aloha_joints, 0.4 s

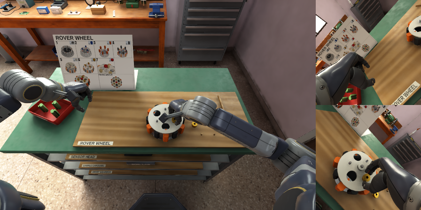R joints 44 52 -90 113 27 -79 48, 452 -74 99, 0 1 -100, 96 27 0, 29, tips 15 25 124, 24 69 125, 6 69 125, -10 40 66, -21 39 59. L joints 79 83 -90 109 72 -57 18, 474 295 174, 0 0 -100, -96 26 0, 23, tips 15 -20 125, 15 -73 126, 7 -44 74, -10 -40 66, -21 -39 60. Torso joints 605. Base. Head 0 52. Camera 108 1 639, 61 0 -79, 0 -100 0
[1.380, 1.440, -1.571, 1.908, 1.258, -0.992, 0.311, 0.24, 0.015, -0.020, 0.125, 0.015, -0.073, 0.126, 0.007, -0.044, 0.074, -0.010, -0.040, 0.066, -0.021, -0.039, 0.060, 0.770, 0.913, -1.568, 1.978, 0.479, -1.371, 0.846, 0.30, 0.015, 0.025, 0.124, 0.024, 0.069, 0.125, 0.006, 0.069, 0.125, -0.010, 0.040, 0.066, -0.021, 0.039, 0.059, 0.605, 0.000, 0.000, 0.000, 0.002, 0.907]

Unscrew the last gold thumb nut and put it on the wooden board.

[1.379, 1.443, -1.568, 1.909, 1.260, -0.994, 0.311, 0.24, 0.015, -0.020, 0.125, 0.014, -0.073, 0.126, 0.006, -0.043, 0.074, -0.010, -0.040, 0.066, -0.021, -0.039, 0.060, 0.338, 0.816, -1.354, 1.827, 0.154, -1.982, 1.561, 0.20, 0.015, 0.028, 0.124, 0.024, 0.063, 0.125, 0.006, 0.062, 0.125, -0.010, 0.040, 0.065, -0.021, 0.039, 0.059, 0.604, 0.000, 0.000, 0.000, 0.003, 0.907]
